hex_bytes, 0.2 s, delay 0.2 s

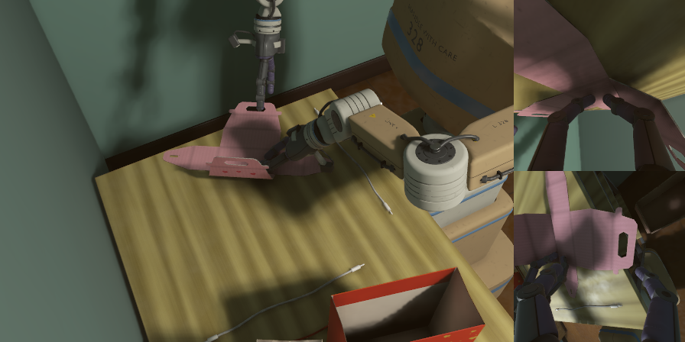R -42 895 898, -8 88 -47, 16 47 86, 113, tips 0 -65 146, 0 64 147. L -43 938 743, -67 71 20, -42 -15 -89, 10, tips 0 13 146, 0 -14 147. Base. Camera 960, -6 80 60, 100 7 0

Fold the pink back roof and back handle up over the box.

8008709258008008001B38008008008008008008257F581F800800800EAC800800800800800800800800800
